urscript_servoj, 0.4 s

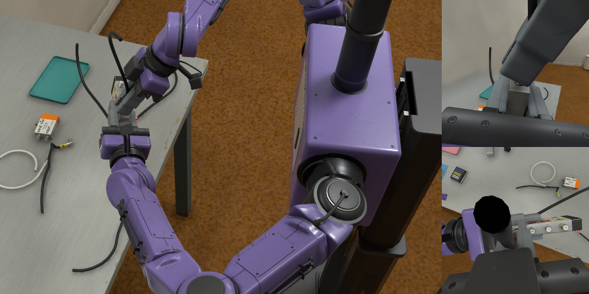R joints 155 11 53 109 -50 -52 75, 486 34 1155, 56 18 -81, 35 -94 3, 11. L joints 102 54 65 117 61 -23 23, 504 5 1110, 31 -95 0, -92 -30 -26, 24. Torso joints 765. Camera 231 833 2049, 4 -63 -78, -99 -11 4
servoj([2.7042, 0.1919, 0.9319, 1.9071, -0.8788, -0.9058, 1.3124]) # right
rq_move(226) # right
servoj([1.7761, 0.9509, 1.1351, 2.0396, 1.0727, -0.4040, 0.4004]) # left
rq_move(190) # left
set_torso([0.765])

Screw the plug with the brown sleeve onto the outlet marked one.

servoj([2.7024, 0.1928, 0.9345, 1.9034, -0.8675, -0.9120, 1.3173]) # right
rq_move(255) # right
servoj([1.7749, 0.9542, 1.1356, 2.0408, 1.0729, -0.4061, 0.3985]) # left
rq_move(254) # left
